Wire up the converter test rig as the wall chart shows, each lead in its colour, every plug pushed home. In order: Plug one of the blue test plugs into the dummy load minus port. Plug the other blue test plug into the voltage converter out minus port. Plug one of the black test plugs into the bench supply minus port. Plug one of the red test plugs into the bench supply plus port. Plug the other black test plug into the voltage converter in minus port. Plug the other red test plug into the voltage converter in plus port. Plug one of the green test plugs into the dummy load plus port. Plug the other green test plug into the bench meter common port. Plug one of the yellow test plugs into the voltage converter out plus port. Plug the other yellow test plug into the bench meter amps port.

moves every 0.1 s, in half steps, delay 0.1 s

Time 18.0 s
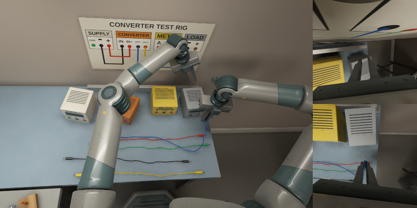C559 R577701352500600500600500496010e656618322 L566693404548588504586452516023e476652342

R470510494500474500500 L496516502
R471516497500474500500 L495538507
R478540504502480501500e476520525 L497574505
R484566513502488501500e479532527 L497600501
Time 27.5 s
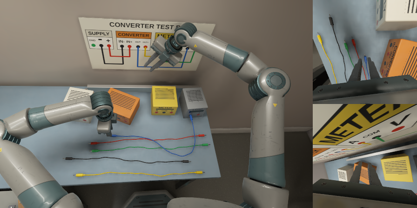C559 R507675405454588513582548469023e607619344 L466720337501600500499500600023e389656302

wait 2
L501498498
hold
L503498499
R504498498
L504500501
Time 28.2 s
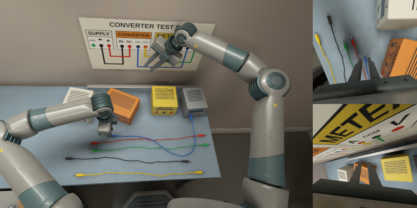C559 R507675405454588513582548469023e607619344 L466721337501600500499500600023e389658302

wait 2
R502498497
hold
L504504498
L511514498
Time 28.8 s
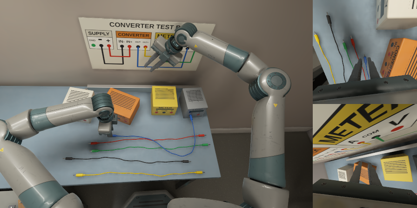C559 R508675404454588513582548469023e607619344 L467722338501600500499500600023e389658302

L517530500500502500500
L520544499
L517548500502502501500
L511544498
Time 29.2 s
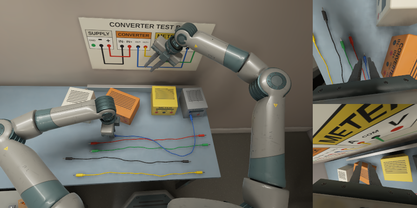C559 R508675405454588513582548469023e607619344 L469727338501600500500500600023e391661304

L506530499
hold
hold
hold
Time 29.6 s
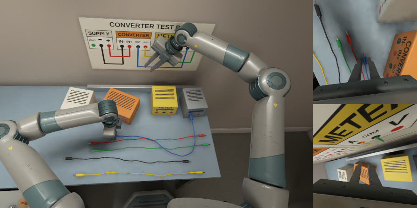C559 R508675404454588513582548469023e607619344 L470733338500600500500500600023e392664305

hold
L501498498500500500477
hold
hold
hold
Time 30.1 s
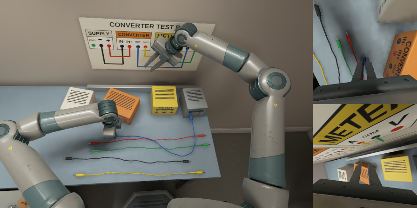C559 R508675405454588513582548469023e607619344 L470733338500600500500500600010e392664305

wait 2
L503484499500504500500
L503472499500510500500
L503464499500522500500
L501464498500532500500
L501466498500542500500
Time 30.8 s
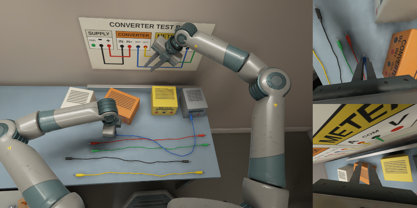C559 R508675405454588513582548469023e607619344 L470729338500600500505500600010e392663305

L500466500500546500500
L500466500500550500500
L500466500499550502500e504480505
Re496504502 L501466498499550502500e502476504
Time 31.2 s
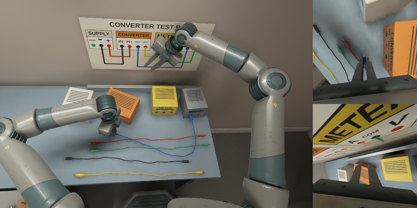C559 R508675405454588513582548469023e607619344 L470724338501600500531500595010e392660305

L501466498500548500500
L501468498500548500500
L500466500500548500500
L500466500500550500500
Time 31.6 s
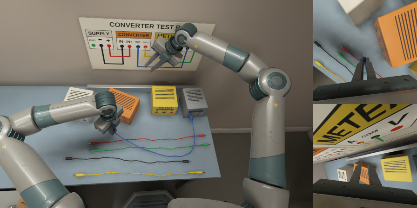C559 R508675405454588513582548469023e607619344 L470718338500600500557500582010e392656305

L501468498500550500500
L502466501502550501500
L502466501502548501500
L502466501500548500500
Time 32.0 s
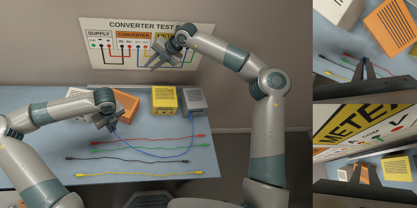C559 R508675405454588513582548469023e607619344 L469713339500600500579500562010e392653305

L500468500500548500500
L495474507500548500500
R499500497 L495484511500546500500
R487512491 L494498515500544500500
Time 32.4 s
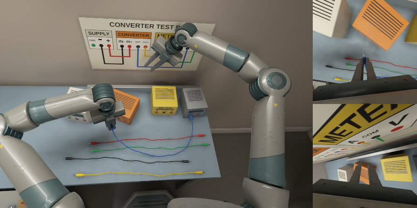C559 R508675405454588513582548469023e607619344 L469708339500600500593500536010e392651305

R470530484 L497512515500546500500
R447556475 L499520512502546501500e502512504
R430578468 L503526509502548501500e507510507
R425598465 L504528508502548501500
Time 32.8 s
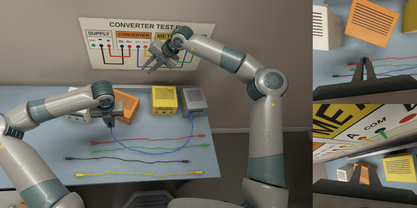C559 R503679403453588513582548469023e605620345 L468709342501600500600499510010e392653306

R429610465 L504530508500550500500
R438616469 L503526507500548500500
R449622472 L504526508500542500500
R463622477e461560514 L506534509502532501500
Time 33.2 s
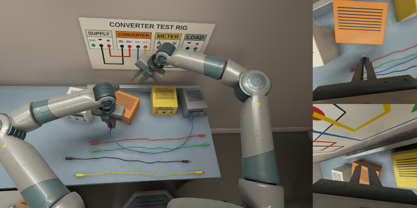C559 R491698397454588513582548469023e596628348 L469714344500600500598500481010e393655306

R473616479 L506542512502520501500
R483592483 L506548512
R489564485 L506544512500504500500
R495532489 L504530508
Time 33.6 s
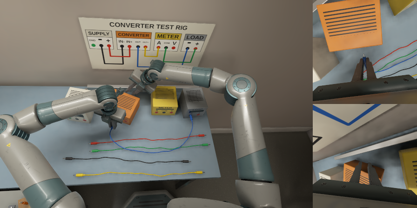C559 R485718394454588513582548469023e591637350 L469721346500600500594500466010e394659307

R500512493 L505514503
hold
hold
hold
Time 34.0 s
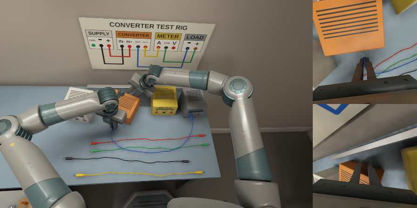C559 R484722393454588513582548469023e590639350 L470725347500600500594500466010e395661308

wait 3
L505496511
R501498496 L510496521
R502498494 L512496528
R500498493 L513496526
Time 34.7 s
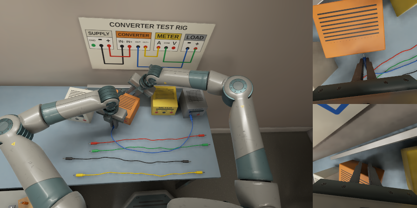C559 R484722393454588513582548469023e590639350 L470725349500600500594500466010e395661309

R500498490497500501500 L512496525503500499500
R496498488 L512496525
R494500481496498502500 L512494528508500498500
R488502475494496501500 L514494532509500497500
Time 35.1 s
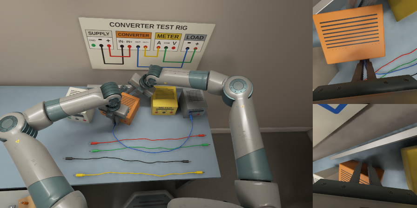C559 R484722393454588513582548468023e590639350 L472725353500600499594500466010e398661311

R487502474 L514494529
hold
R488500472493498503500
hold
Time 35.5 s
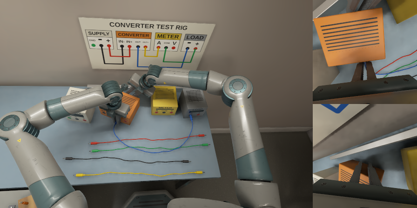C559 R484722393454588514582547469024e590639350 L472725355500600500594500465010e399662312

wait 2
R487502469 L510492521
R486502468 L511492522512498496500
hold
R486502468489496505500
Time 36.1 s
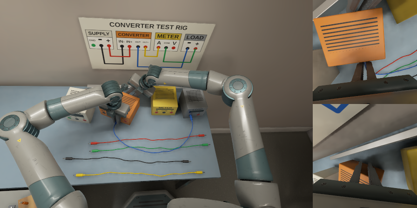C559 R484722393455588514582548469023e590638350 L472725355500600500594500465010e399662312

L511492522
hold
hold
R496500485493500503500 L506494509507500497500
R503498499496500502500 L501496498501500498500
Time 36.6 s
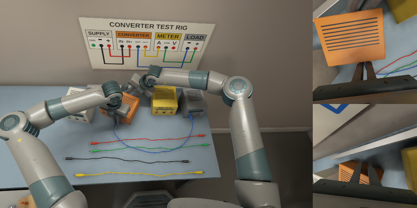C559 R484722393454588514582548469023e590639350 L472725355500600500594500466010e399662312

R505498503497502501500 L501496496500500500500
hold
R505496503
R503496499499500502500
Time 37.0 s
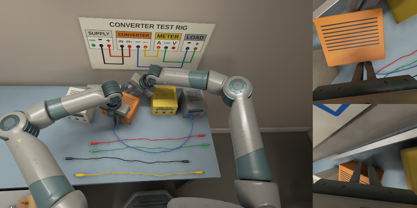C559 R484722394454588514582548468023e590639350 L472725355500600500594500465010e399662312

hold
hold
L502498497500498500513
hold
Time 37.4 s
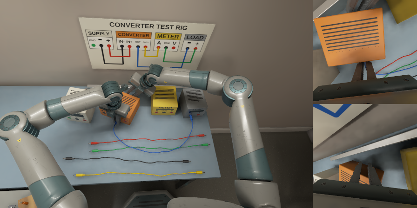C559 R484722394454588513582548468023e590639350 L472725355500600500594500465010e399662312

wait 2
L501498498
hold
R501494498 L501494498
R502480501 L501482498
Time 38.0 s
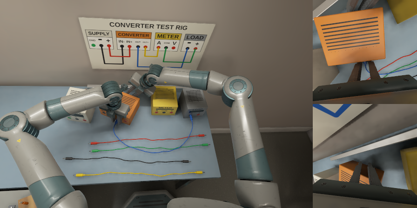C559 R484722394454588513582548468023e590640350 L472725354500600500594500466023e399662312

R501460503 L499464497500496500500
R499432509501504503500 L499438497500486500500e501464503
R498410513502506504500 L498418496500476500500
R497396522503508507500e498452492 L497404498500470500500
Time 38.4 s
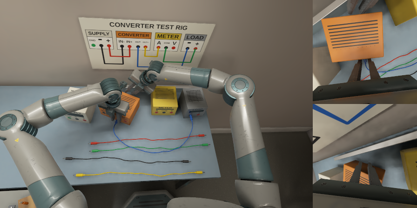C559 R484715395453587514581548467023e590637350 L472719354500600500596500470023e399659312

R496394534503508507500 L494400498500466500500
R492408550501508506500 L487404498499466502500
R489428565502508504500 L479414495499468502500
R488454562502506504500 L472436495499476502500
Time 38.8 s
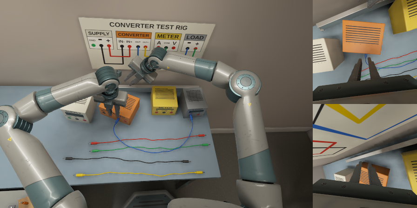C559 R483698402451586517578551464023e590629348 L470702354500600500599500490023e398650312

R492474550502506504500 L472458495500482500500
R497486529 L481478496
L492490497500494500500
L499496497
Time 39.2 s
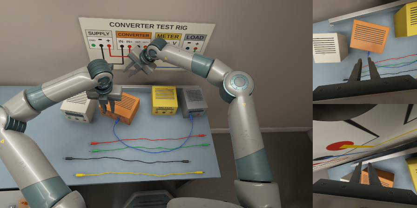C559 R481694410450585519576553462023e585631349 L466695354500600500600500500023e396646309

hold
hold
R501498498 B500499504
B499494515
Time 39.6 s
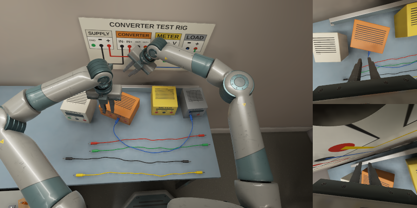C559 R481694410450585519576553462023e585631349 L466695354500600500600500501023e396645309

B497488532
B496482548
B496478560
B496475568
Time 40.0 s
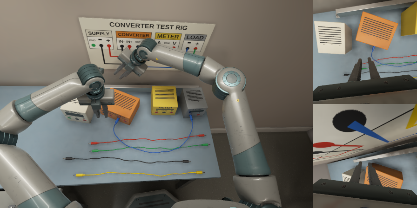C559 R467694403448585514579553470023e579631352 L458695345500600500599500511023e394645297

B495474572
B495475570
B496477564
B497481553
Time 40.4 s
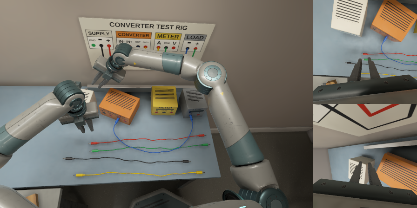C559 R443694386447585504584553486023e563631357 L445695327500600500595500530023e392645267

B497486539
B498493522
hold
hold
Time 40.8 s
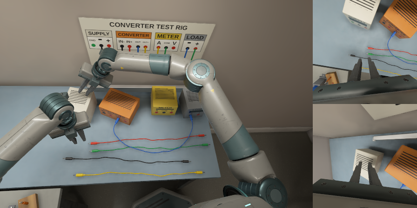C559 R433694376447585499585553494023e552631359 L441695318500600500592500539023e394646249

hold
hold
hold
R495496514501502503500 L498498496500492500500
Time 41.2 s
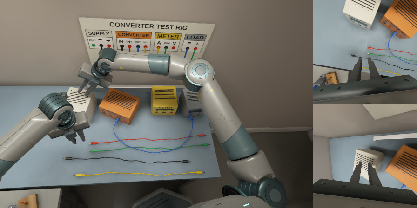C559 R432694376447585498585553494023e552631359 L440695318500600500592500539023e394645249

R484494530499506504500 L488498492500484500500
R468492553501510506500 L479500488500472500500
R459490566502512508500 L473500483500464500500
R461490563502510508500 L468500480500458500500
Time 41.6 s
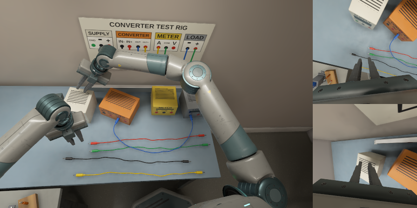C559 R429693382445583500583555491023e550633358 L438695316500600500587500549023e393646248

R472494551503508507500 L466502479500454500500
R485494529502506504500 L466506479500454500500
L468510480499454502500
L469514481499454502500
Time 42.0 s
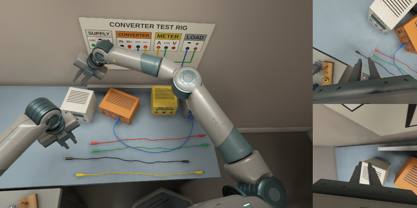C559 R424693390442582503581558488023e542637355 L432696313501600500571500570023e391646242

L471516482501454503500
L473522483502452501500
L475526483502452501500
L480530486500454500500
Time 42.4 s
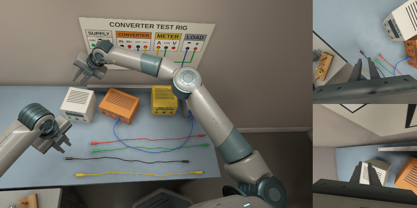C559 R424692390442581504581558488023e542637355 L426700310500600500549500587023e389648236

L482532487500454500500
L487534491500454500500e495512482
L488536492500454500500
L492536494500456500500
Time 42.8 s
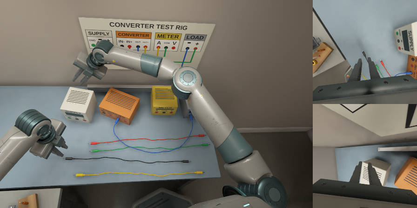C559 R424692390442581504581558488023e542637355 L423706308500600500523500597023e388651232

L493538495500458500500
L496542495500468500500
L498548496500480500500
L498550496502490501500
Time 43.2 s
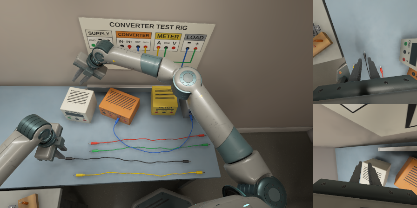C559 R424692390442581504581558488023e542637355 L422713307500600500501500600023e388653230

L498550496
L498534496
hold
hold
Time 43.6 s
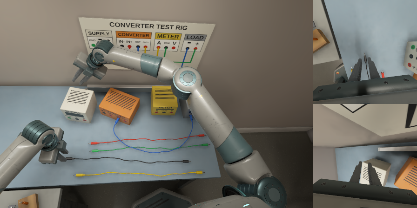C559 R424692390442581504581558488023e542637355 L421721307500600500498500600023e387657229

hold
L507510500
L512522501499502502500
L517540500
L517548500498502499500
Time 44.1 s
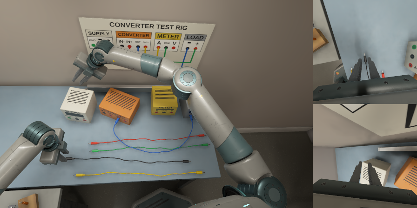C559 R424692390442581504581558488023e542637355 L421723307500600500498500600023e388658229

L513548502
L507540500500502500500e503516507
Le501504503
hold
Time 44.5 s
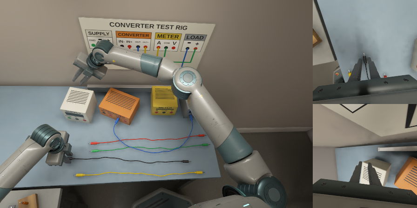C559 R424692390442581504581558488023e542637355 L423731307500600499499501600023e388662230

L503500499
hold
hold
L503498499500500500477
hold
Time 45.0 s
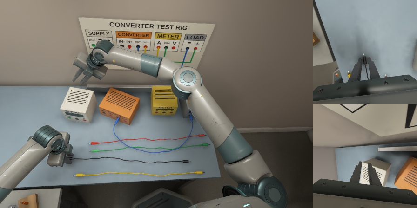C559 R424692390442581504581558488023e542637355 L423732307500600500500500600023e388662230

hold
hold
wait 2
L502478501500502500500
L502458504500508500500
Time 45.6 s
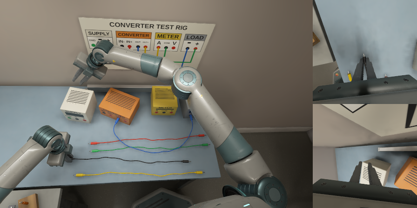C559 R424692390442581504581558488023e542637355 L423732307500600500500500600010e388662230

L502432508500520500500
L502416511500534500500
L501406513500542500500
L501402513500546500500
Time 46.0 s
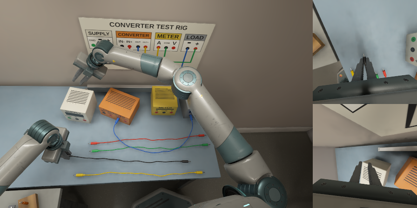C559 R424692390442581504581558488023e542637355 L423722309500600500513500599010e388658231

L501402513500546500500
L502402511500546500500
L502402511500546500500e507456522
L502402511499546502500e508450523
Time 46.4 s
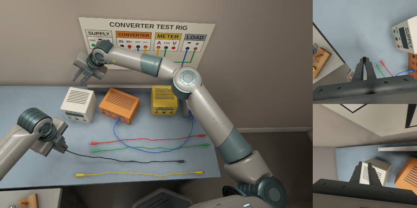C559 R424692390442581504581558488023e542637355 L423705311500600500539500592010e389651234

L501402513499548502500
L501404516499548502500e514446529
L501408527500546500500e518440534
L500418542500546500500e521436539
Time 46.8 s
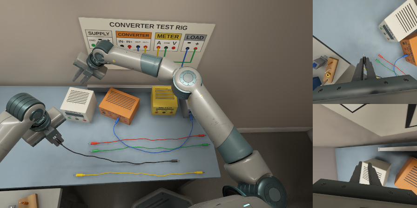C559 R424692390442581504581558488023e542637355 L423689314500600500563500577010e390643238

L498442562500546500500e527442553
L496468580500546500500e531462568
L497502585502546501500e529490571
L497532581502546501500e525514569
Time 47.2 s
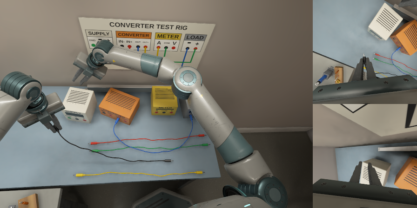C559 R424692390442581504581558488023e542637355 L422680325501600499582500557010e394632245

L499560560502548501500
L500578542502548501500
L502588526502546501500
R503500499 L502592521502546501500
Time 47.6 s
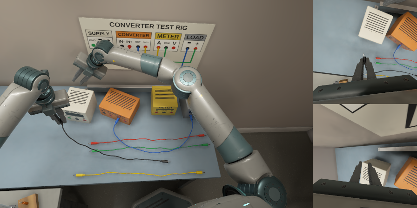C559 R424692390442581504581558488023e542637355 L421690335500600499595500532010e397636255

R504514508 L504594519502546501500
R505536513 L505592518500546500500
R506572512 L503590517500544500500e502546511
R505602503 L503584514500542500500e504540512
